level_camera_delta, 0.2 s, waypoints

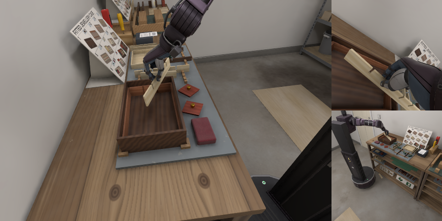R -55 302 489, 0 100 4, -95 -1 30, 1, tips 12 33 105, 20 46 105, 5 47 105, -8 35 49, -18 34 45. Base. Camera 1319, -5 68 73, 100 7 0

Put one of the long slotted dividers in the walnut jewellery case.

R503501460500472498499t501508498i500497499m500497499r500500500l500500500 B500500500
